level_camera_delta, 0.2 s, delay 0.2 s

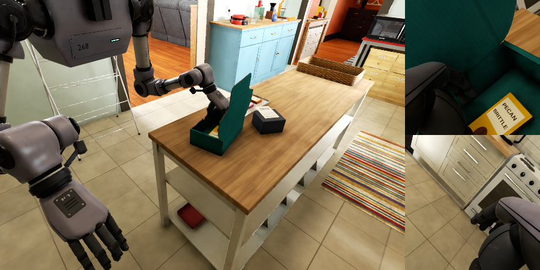R -191 435 238, 0 100 0, 85 0 -52, 96, tips 15 -12 123, 26 105 124, 5 106 125, -16 106 122, -40 102 103. L 92 514 822, 0 100 0, -82 0 57, 68, tips 15 -5 124, 24 -88 125, 5 -89 125, -15 -89 122, -37 -88 109. Base. Camera 592, 3 58 81, 100 -5 0

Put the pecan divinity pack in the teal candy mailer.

R500500500 L503463515500474501507t500504500i500497500m500497500r500497500l499496499 B500500500
